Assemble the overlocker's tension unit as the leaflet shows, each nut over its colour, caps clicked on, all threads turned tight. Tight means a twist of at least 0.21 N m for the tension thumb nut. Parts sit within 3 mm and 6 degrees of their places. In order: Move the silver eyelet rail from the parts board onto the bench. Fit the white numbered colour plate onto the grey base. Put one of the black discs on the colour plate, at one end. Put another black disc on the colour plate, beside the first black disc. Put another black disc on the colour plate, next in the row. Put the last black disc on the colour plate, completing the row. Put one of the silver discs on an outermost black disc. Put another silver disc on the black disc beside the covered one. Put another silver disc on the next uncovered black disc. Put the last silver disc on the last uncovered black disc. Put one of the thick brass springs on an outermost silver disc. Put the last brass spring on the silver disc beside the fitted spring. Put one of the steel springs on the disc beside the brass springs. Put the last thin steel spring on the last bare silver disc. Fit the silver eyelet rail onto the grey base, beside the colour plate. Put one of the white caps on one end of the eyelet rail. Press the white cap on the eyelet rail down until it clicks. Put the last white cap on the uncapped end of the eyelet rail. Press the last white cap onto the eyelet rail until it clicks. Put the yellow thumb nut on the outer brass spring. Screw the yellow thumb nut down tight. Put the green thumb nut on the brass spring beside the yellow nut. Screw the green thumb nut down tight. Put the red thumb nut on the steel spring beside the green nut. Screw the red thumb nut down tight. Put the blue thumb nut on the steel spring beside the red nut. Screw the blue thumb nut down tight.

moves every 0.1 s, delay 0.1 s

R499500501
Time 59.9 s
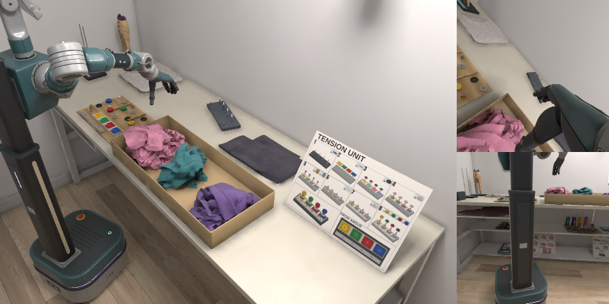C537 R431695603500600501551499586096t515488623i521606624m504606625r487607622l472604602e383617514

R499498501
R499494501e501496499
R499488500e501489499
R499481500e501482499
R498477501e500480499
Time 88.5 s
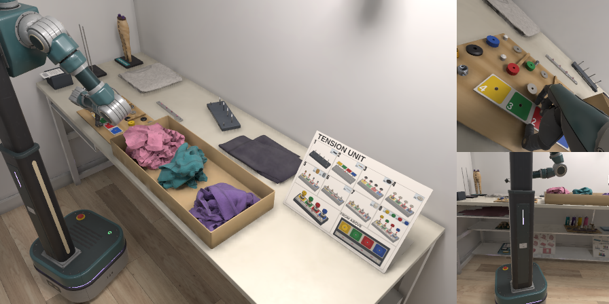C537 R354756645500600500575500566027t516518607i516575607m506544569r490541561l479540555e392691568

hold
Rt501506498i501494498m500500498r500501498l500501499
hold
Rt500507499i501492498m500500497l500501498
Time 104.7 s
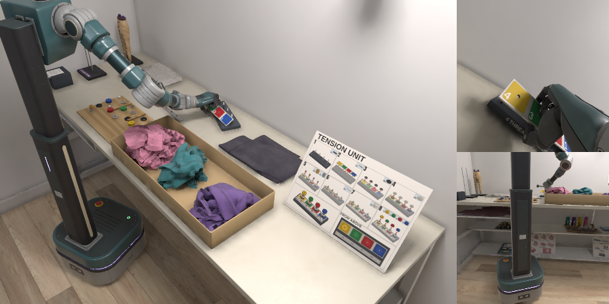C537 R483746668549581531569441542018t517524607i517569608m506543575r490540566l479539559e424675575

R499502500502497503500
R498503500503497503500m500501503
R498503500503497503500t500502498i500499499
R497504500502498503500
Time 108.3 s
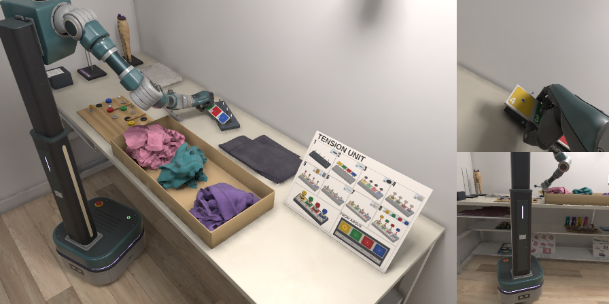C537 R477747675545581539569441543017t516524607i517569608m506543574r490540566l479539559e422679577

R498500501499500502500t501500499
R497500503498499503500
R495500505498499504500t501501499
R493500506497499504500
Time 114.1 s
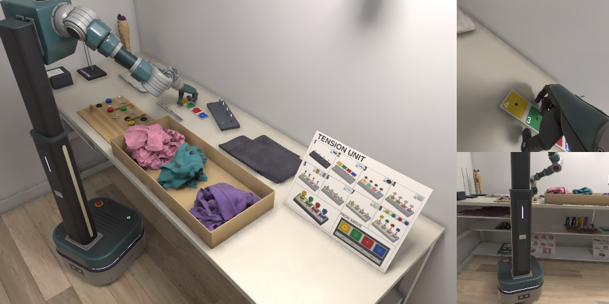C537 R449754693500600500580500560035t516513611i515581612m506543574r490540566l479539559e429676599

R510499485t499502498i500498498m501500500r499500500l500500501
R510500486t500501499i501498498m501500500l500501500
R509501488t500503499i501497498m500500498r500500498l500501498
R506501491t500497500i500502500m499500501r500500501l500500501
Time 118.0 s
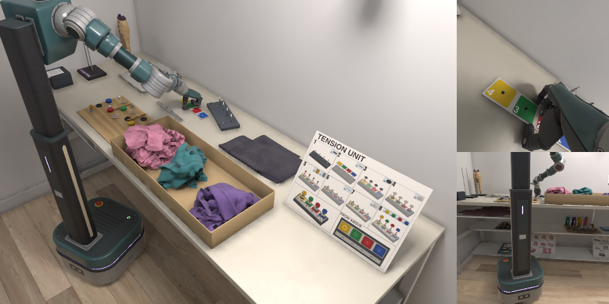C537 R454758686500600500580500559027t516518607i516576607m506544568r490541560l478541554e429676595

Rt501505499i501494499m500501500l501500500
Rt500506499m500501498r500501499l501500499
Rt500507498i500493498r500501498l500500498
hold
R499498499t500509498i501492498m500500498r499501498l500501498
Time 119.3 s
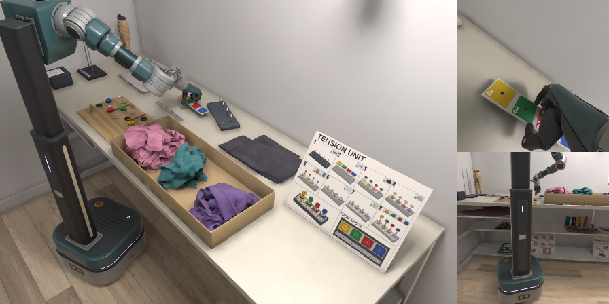C537 R454751686500600500581500559027t516518607i517576608m506545563r490543556l478542551e432673593

hold
hold
R498490500
R498479500
R500468500
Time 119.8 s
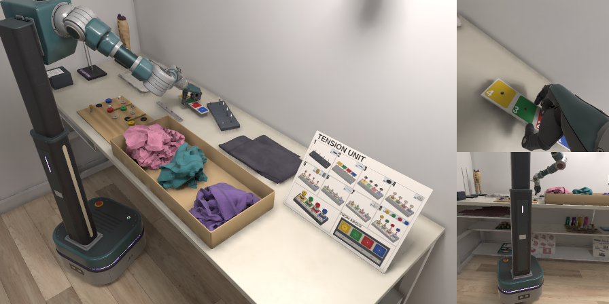C537 R454748686500600500580500559027t516518607i517576608m506545563r490543556l478542551e433671592

R501463499500501500500
R508464496500503500500
R516470492500505500500
R528480486500507500500e510481492
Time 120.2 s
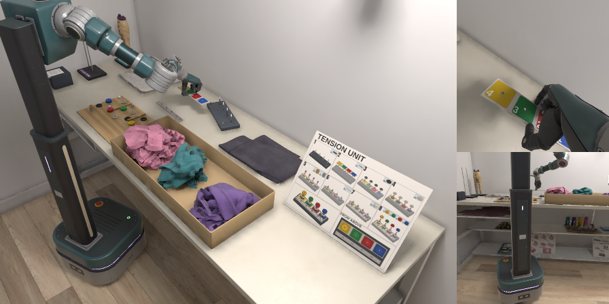C537 R457734685500600500582500557027t516518607i517576608m506545563r490543556l478542551e436665589

R538486482500508500500
R545493479500509500500
R546497478500509500500
R546499478500509500500
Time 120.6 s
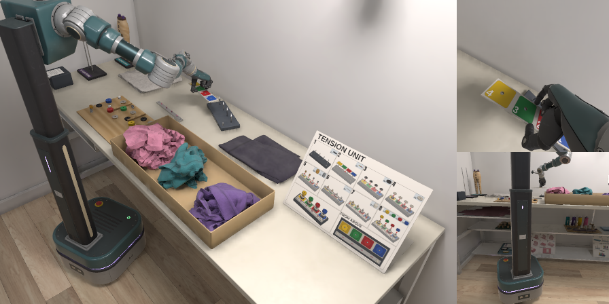C537 R473730678500600500588500547027t516518607i517576608m506545563r490543556l478542551e439659585

R546500478500509499500
R541501480500508499500
R534503483500507500500
R523505488500505500500
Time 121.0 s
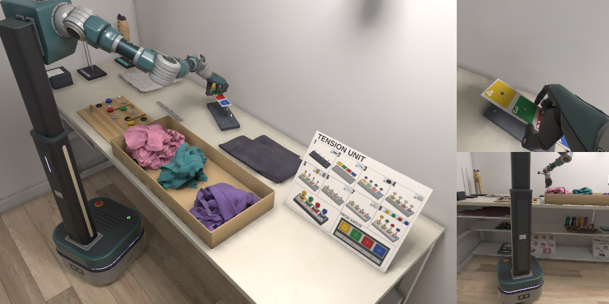C537 R491731670500600500593500537027t516518607i517576608m506545563r490543556l478542551e440657585

R513507493
R505504497
hold
hold
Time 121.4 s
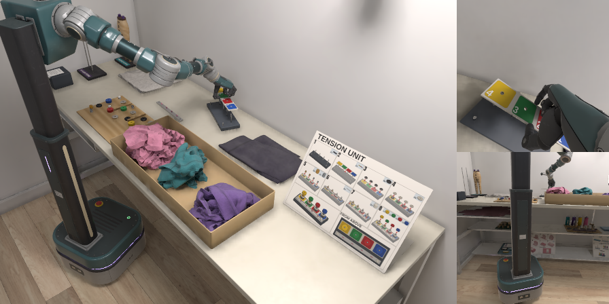C537 R497733667499600500594501534027t516518607i517576608m506545563r490543556l478542551e440658586

Rt502509498m500501500r500501499
R498500500
R498506500500501499500
R498511499501501499500
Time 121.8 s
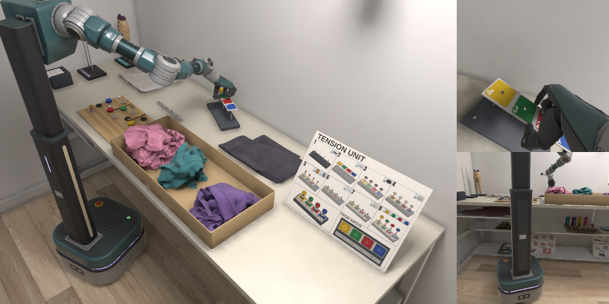C537 R497734667500600500594500533027t517518607i517575608m506545563r490543556l478542551e440658586

R498513499
R498510499501501499500
R498506499
R498502499
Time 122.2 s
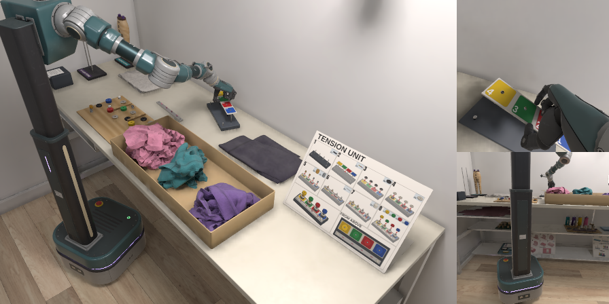C537 R496739667501600502595499532027t518518607i517575608m506545563r490543556l478542551e438661587

hold
hold
R499499499500499500500t499510497
R499500499500498501500
R499500499501498501500
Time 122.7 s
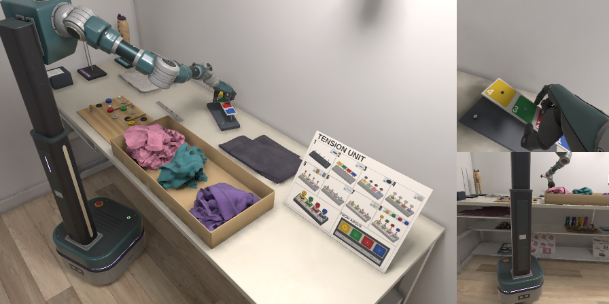C537 R497739667500600502594499533027t517518607i517575608m506545563r490543556l478542551e438661587

R499501499501498501500
R499502498500498501500
R499503499
R498504500
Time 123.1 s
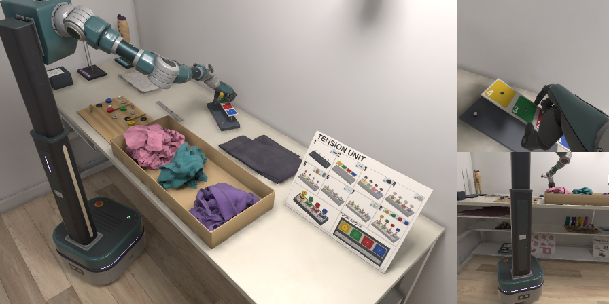C537 R497740667499600502593500536027t517518607i517575608m506545563r490543556l478542551e438661587

R498505500
R498504499
hold
hold
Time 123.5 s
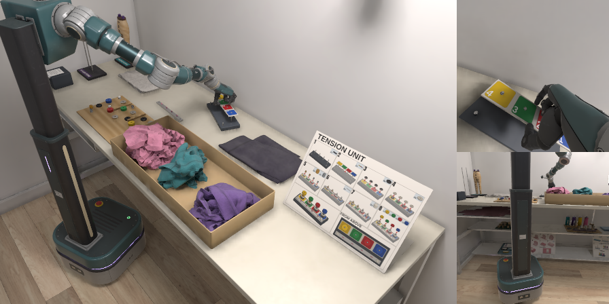C537 R497742667499600502594501535027t517519607i517576608m506545563r490543556l478542551e438662587

R498499500
hold
R499498500501500500500
R499494500502500500500
R499491500502500501500
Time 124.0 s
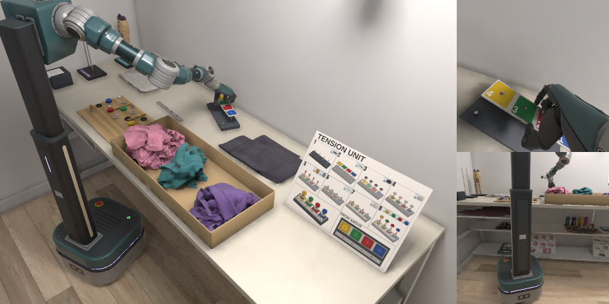C537 R497742667498600503594500535027t517519607i517576608m506545563r490543556l478542551e438662587

R499489500503500501500
R499490500503501501500
R498491499503501500500
R498493499
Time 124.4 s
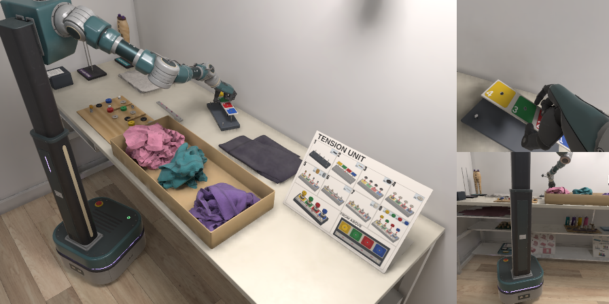C537 R497738667497600507594500534027t517519607i517576608m506545563r490543556l478542551e439660585

R498495499501500500500
hold
R499499500
hold
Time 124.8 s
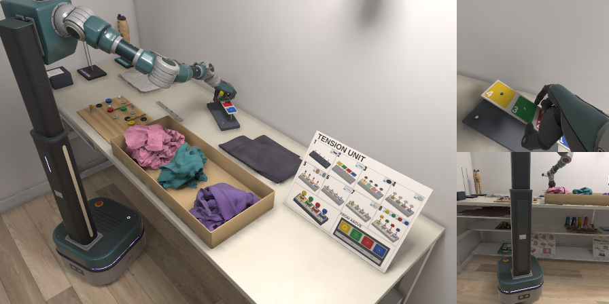C537 R497737667497600508594500534027t517519607i517576608m506545563r490543556l478542551e439659584

hold
R498500499
R498501499
R498503499
R498503500500501500500
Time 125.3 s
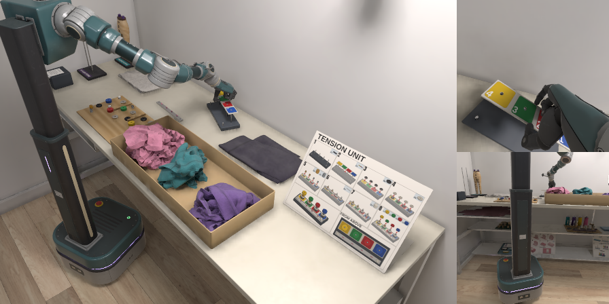C537 R497738667497600508594500534027t517519607i517576608m506545563r490543556l478542551e439660584

R498503500
R499503500
R499503499
R498504499
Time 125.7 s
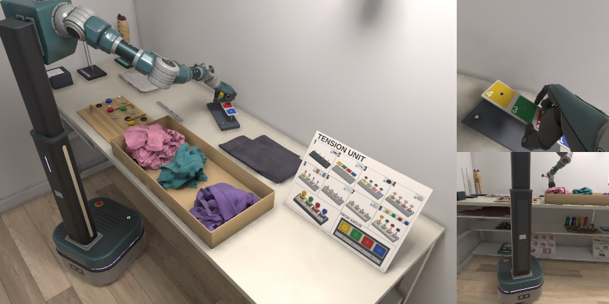C537 R497739667497600508594500534027t517519607i517576608m506545563r490543556l478542551e438661585

R498505499
R498505500
R498504500
hold
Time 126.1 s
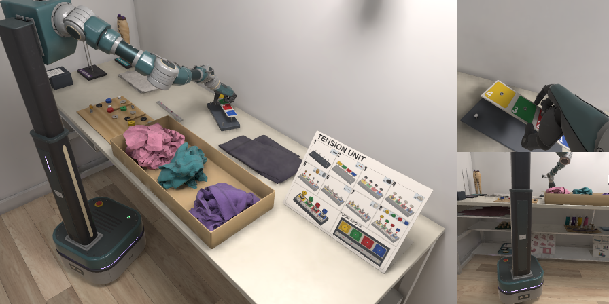C537 R497742667497600508594500534027t517519607i517576608m506545563r490543556l478542551e438662586

hold
hold
R499499500499500499500
hold
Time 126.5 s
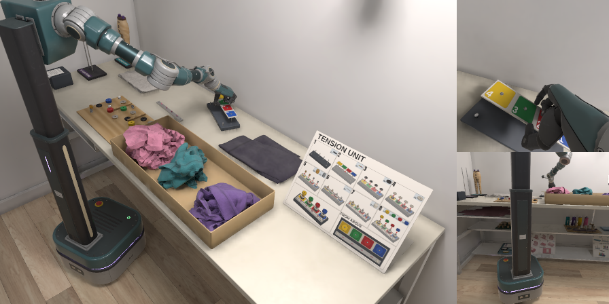C537 R497742667497600508594500534027t516519607i517576608m506545563r490543556l478542551e438662586

R499500500499501499500
R498501500
R498503500
R498504500
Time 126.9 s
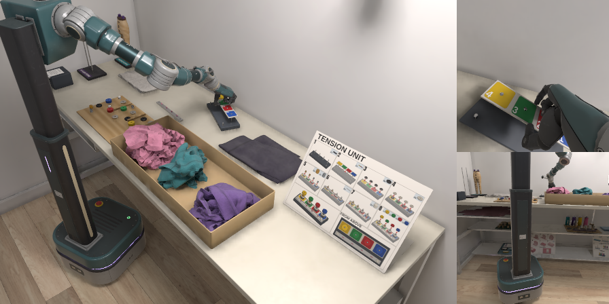C537 R497743667498600507594500533027t516519607i517576608m506545563r490543556l478542551e437663587

R498504500
R498504500
R498503500
R498499500
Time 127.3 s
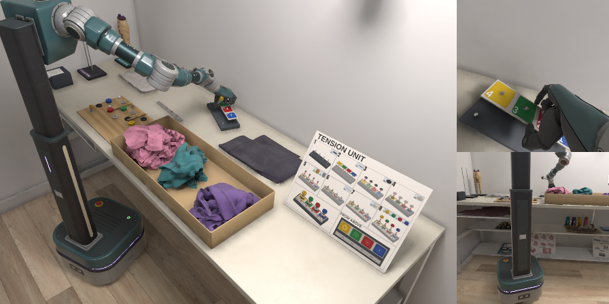C537 R497744667498600507594499533027t516519607i517576608m506545563r490543556l478542551e437664587

hold
R499499500
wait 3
R498498499
R498498499499501500500
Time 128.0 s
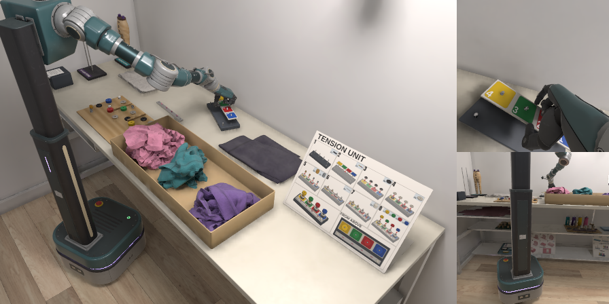C537 R497744667498600507594500533027t516519607i517576608m506545563r490543556l478542551e437664587

R498498499
hold
R498499499
hold
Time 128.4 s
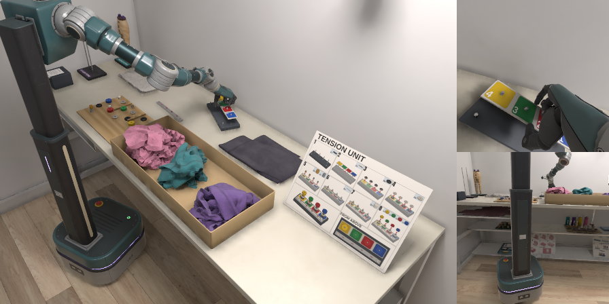C537 R497744667498600506595500532027t516519607i517576608m506545563r490543556l478542551e437664587

R499501499
R499502499
hold
R498500500
hold
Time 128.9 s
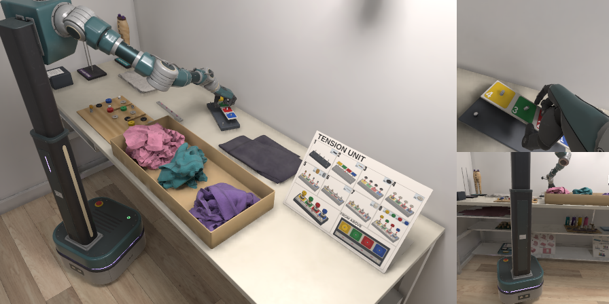C537 R497745667498600506595500532027t516519607i517576608m506545563r490543556l478542551e437664588

hold
hold
R499498499
R500497500502500500500
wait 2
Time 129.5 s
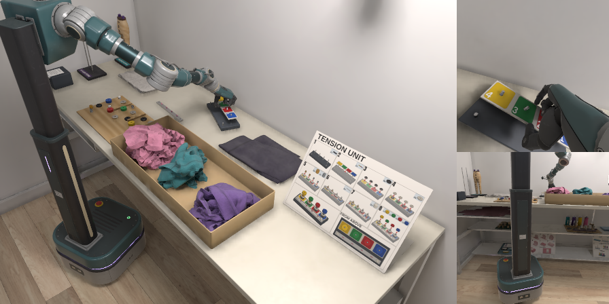C537 R497745667498600508595500532027t516519607i517576608m506545563r490543556l478542551e437664587

R499499499
R498499499
R498500499
hold
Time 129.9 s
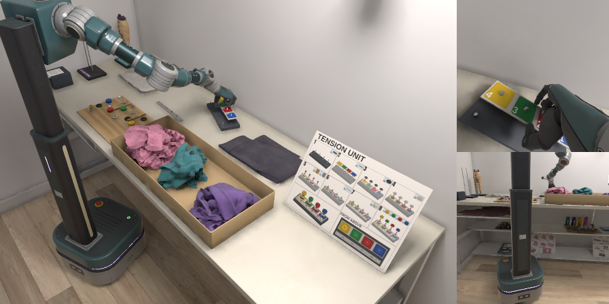C537 R497745667498600508595500532027t516519607i517576608m506545563r490543556l478542551e437664587

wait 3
R498500500
R497501500
R498502500
R498504500
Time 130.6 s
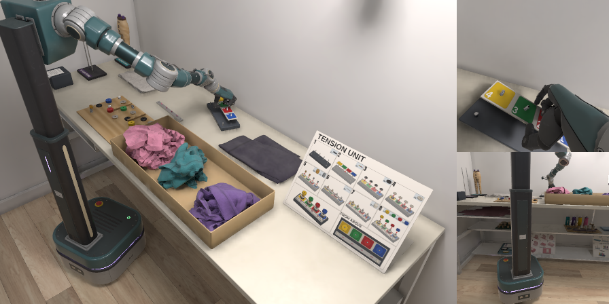C537 R496746667498600508595500532027t516519607i517576608m506545563r490543556l478542551e436664587

R498505500
R498505500
hold
hold
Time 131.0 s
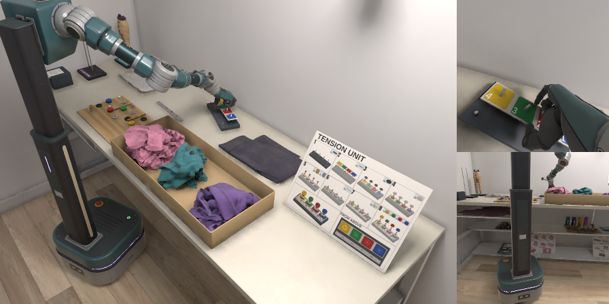C537 R497748667498600508595500532027t516519607i517576608m506545563r490543556l478542551e436666588

hold
R498500500501500500500
R498500500502500501500
R499499499503500501500
R499499499503500501500
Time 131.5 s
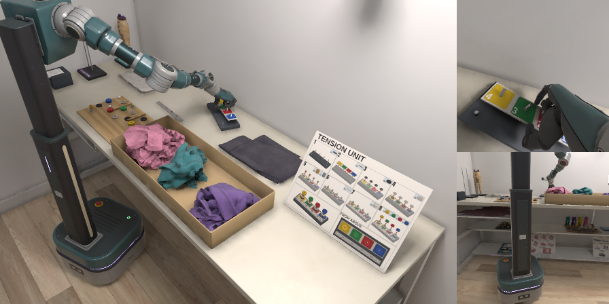C537 R497748667497600509595500532027t516519607i517576608m506545563r490543556l478542551e436665588

R499499499503500501500
R499499499503500501500
R499498499503500501500
R499496499
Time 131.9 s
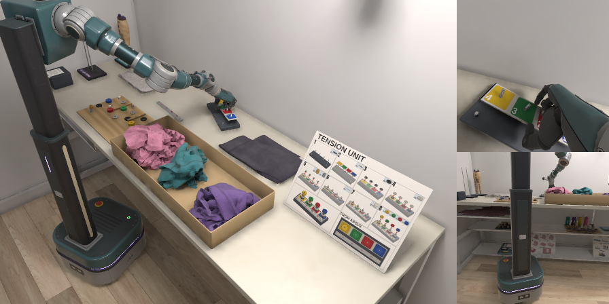C537 R497748667495599514595500532027t516519607i517576608m506545563r490543556l478542551e436665586

R498495500
hold
hold
hold
